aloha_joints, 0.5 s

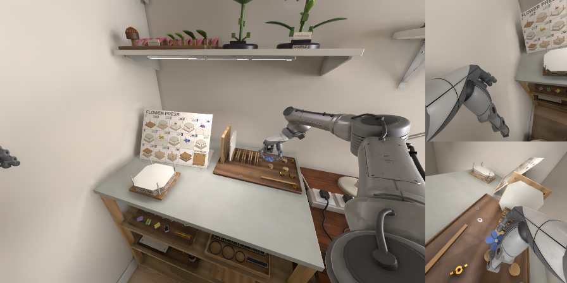R joints 63 85 -76 61 144 -70 -66, 580 -606 69, -14 14 -98, 68 73 1, 32, tips 14 17 125, 17 83 124, 7 48 70, -11 45 62. L joints 96 85 -74 104 -93 72 -137, 602 297 306, 0 0 -100, -100 0 0, 104, tips 9 10 133, 25 -112 135, 6 -113 135, -11 -113 131. Torso joints 686. Base. Head -27 30. Camera 136 -42 559, 77 -39 -51, -45 -89 0
[1.671, 1.487, -1.285, 1.811, -1.629, 1.250, -2.391, 1.00, 0.009, 0.010, 0.133, 0.025, -0.112, 0.135, 0.006, -0.113, 0.135, -0.011, -0.113, 0.131, 1.103, 1.481, -1.328, 1.071, 2.506, -1.223, -1.145, 0.31, 0.014, 0.017, 0.125, 0.017, 0.083, 0.124, 0.007, 0.048, 0.070, -0.011, 0.045, 0.062, 0.686, 0.000, 0.000, 0.000, -0.467, 0.528]

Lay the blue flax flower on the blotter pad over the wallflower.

[1.673, 1.485, -1.284, 1.808, -1.627, 1.253, -2.394, 1.00, 0.009, 0.010, 0.133, 0.025, -0.112, 0.135, 0.006, -0.113, 0.135, -0.011, -0.113, 0.131, 1.207, 1.559, -1.359, 1.494, 2.447, -1.058, -1.064, 0.16, 0.014, 0.022, 0.125, 0.017, 0.079, 0.124, 0.007, 0.048, 0.070, -0.011, 0.045, 0.062, 0.684, 0.000, 0.000, 0.000, -0.467, 0.528]
